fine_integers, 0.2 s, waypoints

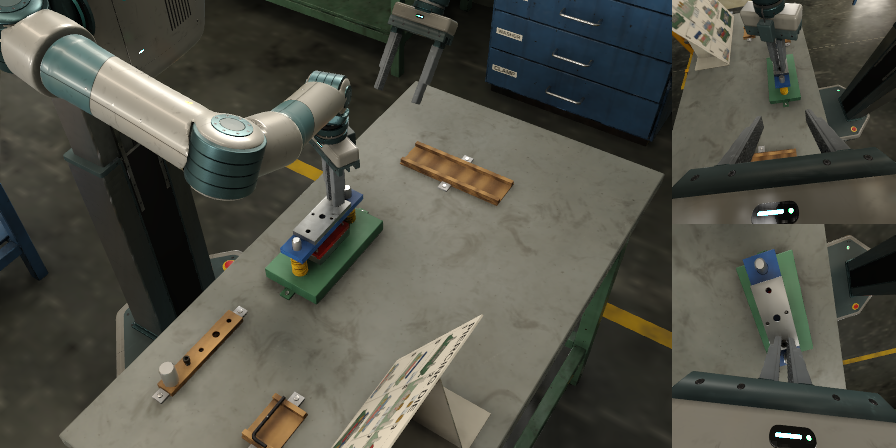R 454 51 128, 0 0 -100, -89 45 0, 11. L 465 282 239, -2 -64 -77, -100 4 0, 79. Base. Camera 1090 -808 1214, -40 54 -74, 84 55 -6
45376,5066,12831,16517,-26712,-27,1137,46478,28156,23947,17761,-18490,6500,7896,0,0,0

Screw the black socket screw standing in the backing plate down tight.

45389,5070,12845,8644,-30185,-19,37,46466,28155,23956,17760,-18488,6501,7896,-2,11,2
